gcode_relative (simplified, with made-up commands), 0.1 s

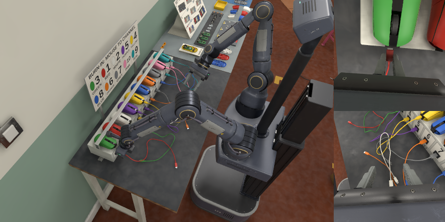R 407 -87 153, 24 67 -71, 94 -33 1, 64. L 583 397 44, 26 0 -97, 1 -100 0, 15. Base. Camera 152 875 1187, 23 -57 -79, -91 -40 2

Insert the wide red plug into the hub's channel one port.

T2 G91 G1 X2.1 Y-0.2 Z0.1 A0.0 B0.0 C0.0 S0.4
